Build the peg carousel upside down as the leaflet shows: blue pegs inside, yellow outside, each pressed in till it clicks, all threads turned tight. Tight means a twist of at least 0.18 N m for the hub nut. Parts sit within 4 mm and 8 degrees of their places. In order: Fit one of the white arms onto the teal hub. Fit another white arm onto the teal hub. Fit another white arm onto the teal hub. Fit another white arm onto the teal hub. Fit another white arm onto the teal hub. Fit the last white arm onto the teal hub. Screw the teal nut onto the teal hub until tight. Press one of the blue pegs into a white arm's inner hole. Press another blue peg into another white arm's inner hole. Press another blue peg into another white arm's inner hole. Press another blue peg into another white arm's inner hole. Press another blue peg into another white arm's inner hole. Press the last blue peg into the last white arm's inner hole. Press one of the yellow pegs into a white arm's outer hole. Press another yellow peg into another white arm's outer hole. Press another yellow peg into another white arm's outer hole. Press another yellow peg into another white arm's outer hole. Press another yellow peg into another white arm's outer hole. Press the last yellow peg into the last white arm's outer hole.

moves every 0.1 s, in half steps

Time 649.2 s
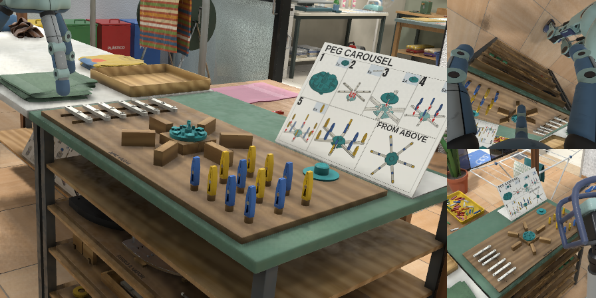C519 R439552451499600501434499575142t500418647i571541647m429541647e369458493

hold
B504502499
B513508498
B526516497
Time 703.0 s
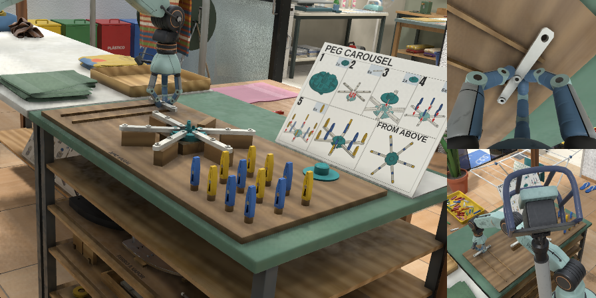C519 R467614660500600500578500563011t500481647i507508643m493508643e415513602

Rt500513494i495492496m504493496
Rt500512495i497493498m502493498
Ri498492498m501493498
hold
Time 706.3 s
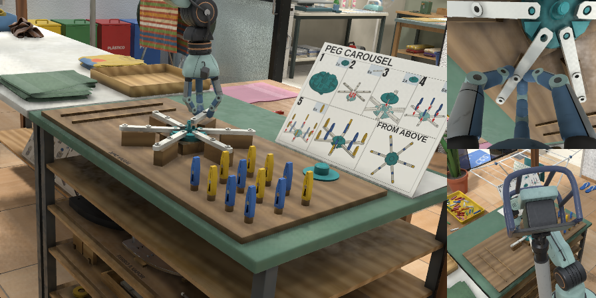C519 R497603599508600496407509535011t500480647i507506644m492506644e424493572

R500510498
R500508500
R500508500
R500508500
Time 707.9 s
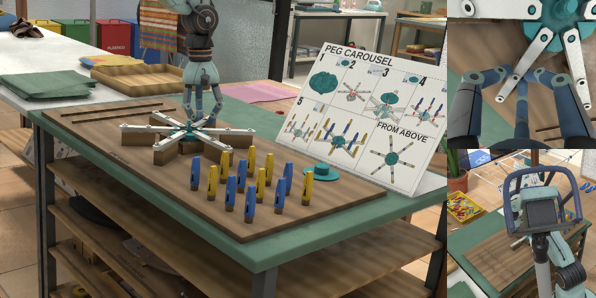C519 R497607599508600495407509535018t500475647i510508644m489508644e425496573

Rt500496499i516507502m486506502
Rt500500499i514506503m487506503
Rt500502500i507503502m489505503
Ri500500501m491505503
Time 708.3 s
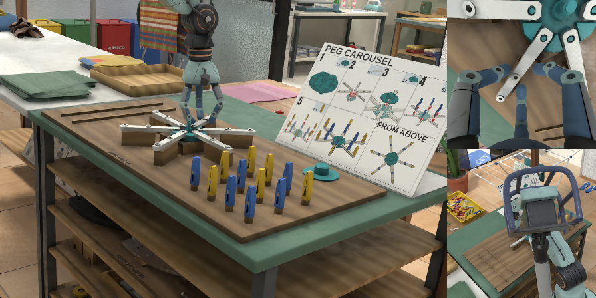C519 R497607599508600495407509535038t500474646i525514647m477513646e425495573

R500500502
R500480502m501500501
R502458502t500494500i504502500m499501500
R512436508502500504500
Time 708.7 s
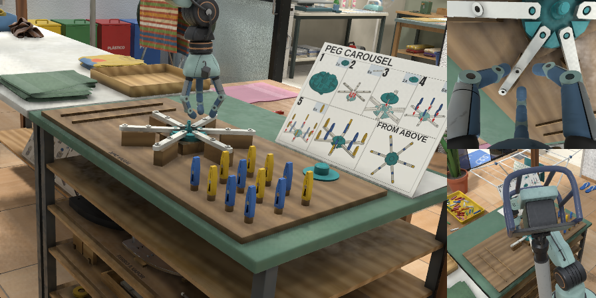C519 R497601600507600495407509535043t500471647i525514647m474515647e424494572

R527426521504500508500
R545434535506500510500
R557450544508500510500
R549466539504500508500
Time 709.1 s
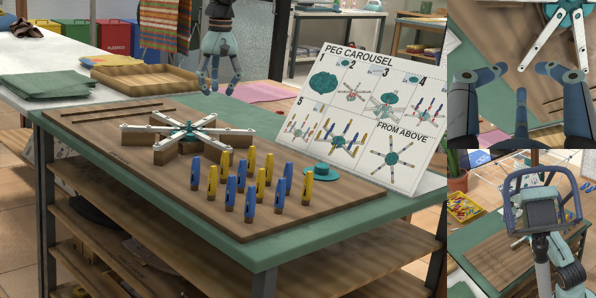C519 R507587607501600500407501536048t500468647i527516647m472516647e428500573

R535478529
R518490514
R506498504
hold
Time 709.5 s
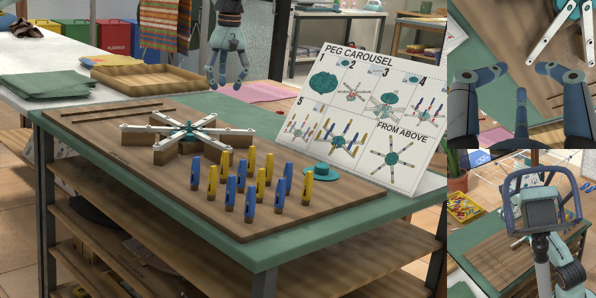C519 R510585610500600499406500535048t500468647i527516647m472516647e432508575

hold
B500499500
B500497500
B500493500
B500489500
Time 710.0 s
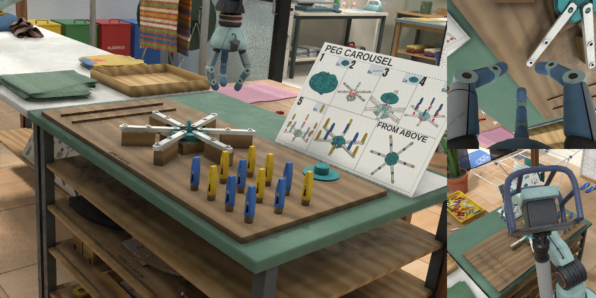C519 R511585609500600499406500535048t500468647i527516647m472516647e433508574

B500485500
B500482500
B500480501
B500477501
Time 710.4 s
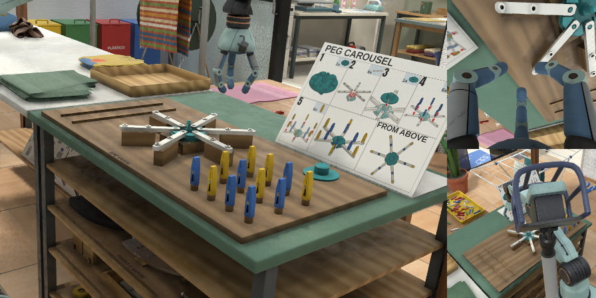C519 R517585603500600499406500535048t500468647i527516647m472516647e438508568

B500473500
B500470500
B500469500
B500467501
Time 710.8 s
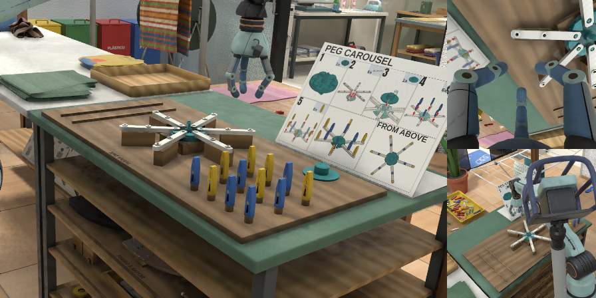C519 R525585592500600500406500535048t500468647i527516647m472516647e446508558

B501465501
B501464500
B500462500
B500462501
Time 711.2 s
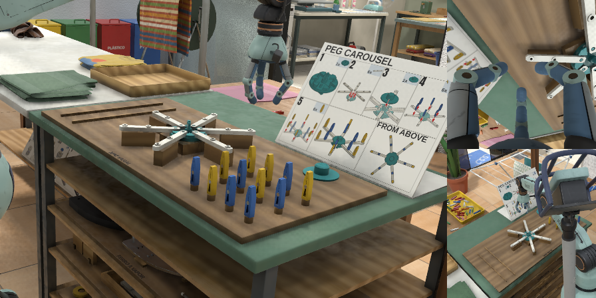C519 R535585580500600499406500535048t500468647i527516647m472516647e456508546

B500461501
B500461500
B500461500
B501462500
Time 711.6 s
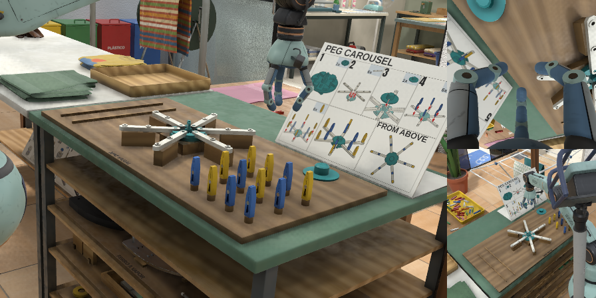C519 R546585567500600500406500535048t500468647i527516647m472516647e466508533

B501464501
B500465501
B500466500
B500468500
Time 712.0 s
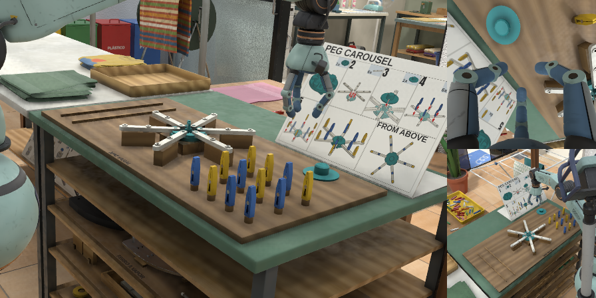C519 R555585556500600500406500535048t500468647i527516647m472516647e476508522

B500471501
B500474501
B500476500
B500479500
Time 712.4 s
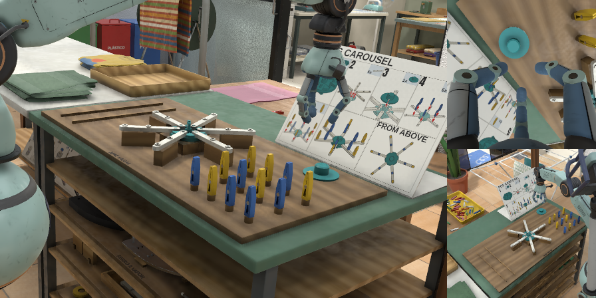C519 R563585547500600500406500535048t500468647i527516647m472516647e484508513

B500482500
B501485500
B501489500
B500493500
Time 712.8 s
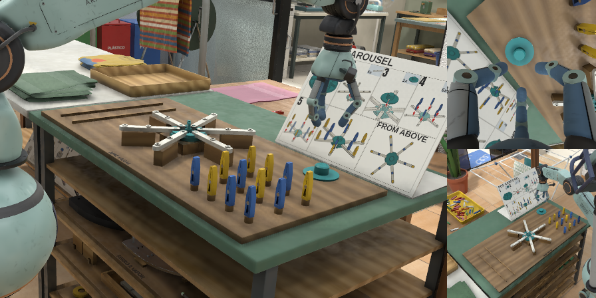C519 R567585543500600500406500535048t500468647i527516647m472516647e488508508

hold
hold
hold
hold
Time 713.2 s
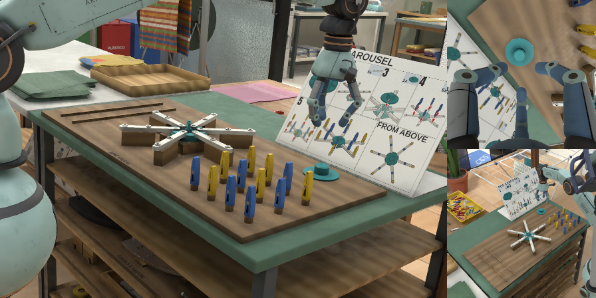C519 R566585543500600500406500535048t500468647i527516647m472516647e489508507

hold
hold
hold
R500520504500488500500
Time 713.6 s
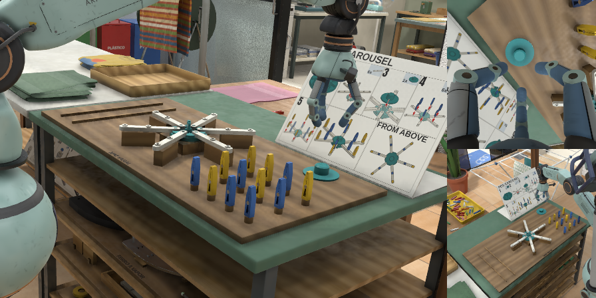C519 R567586543500600500406500534048t500468647i527516647m472516647e489508507

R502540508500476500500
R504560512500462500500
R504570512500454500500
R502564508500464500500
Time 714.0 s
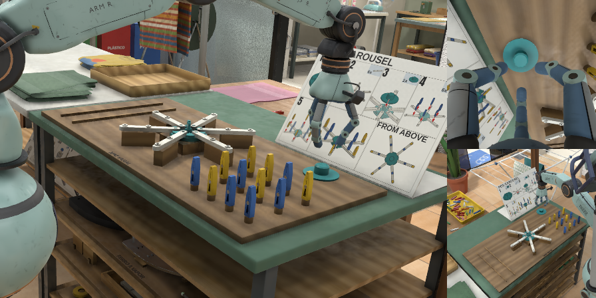C519 R567599545499600499400499506048t500468647i527516647m472516647e491514509

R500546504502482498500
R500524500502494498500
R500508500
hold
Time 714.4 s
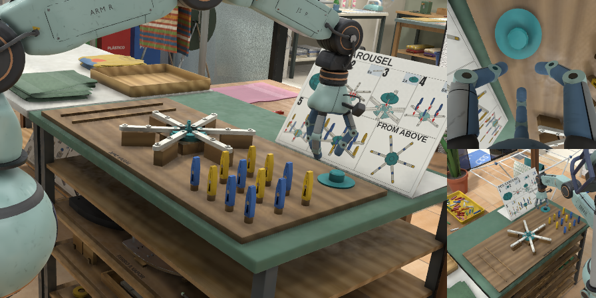C519 R567604545500600500400500501048t500468647i527516647m472516647e491516509

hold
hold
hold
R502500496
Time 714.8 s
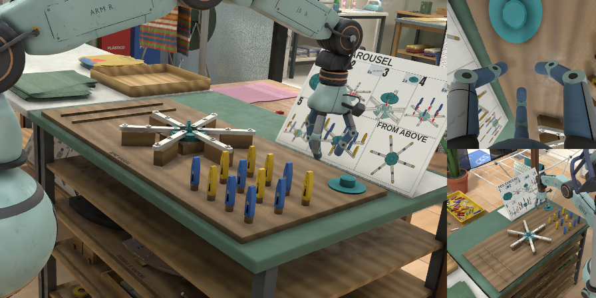C519 R567604545500600500400500501048t500468647i527516647m472516647e491516509

R512500482500504500500
R527500467500508500500
R539500449500514500500
R548500437500516500500
